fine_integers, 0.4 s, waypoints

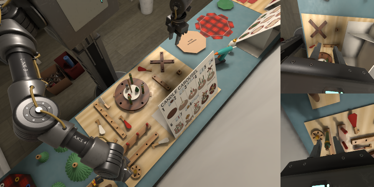R 630 -411 122, 0 0 -100, -99 12 0, 38. L 450 240 280, 0 0 -100, 96 -28 0, 40. Base. Camera 712 -303 877, -31 28 -91, 77 63 -7
62956,-41075,12232,20835,-23493,74,3817,45027,23989,28042,25129,18828,36,3981,0,0,0

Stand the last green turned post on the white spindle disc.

62970,-41078,11510,20856,-23502,111,3817,45022,23985,28041,25129,18827,31,3981,-2,0,0
